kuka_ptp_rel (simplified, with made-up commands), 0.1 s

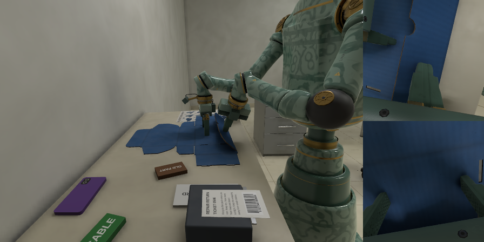R joints 42 -3 -38 74 68 -131 86, 487 -38 15, 0 0 -100, 1 -100 0, 100. L joints 42 32 -63 115 67 -90 0, 412 54 45, 25 -36 -90, -96 3 -28, 0. Torso joints 358. Base. Camera 549 874 349, 5 -95 -30, -100 -2 -7

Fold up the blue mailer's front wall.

R: GRIP(100.0)
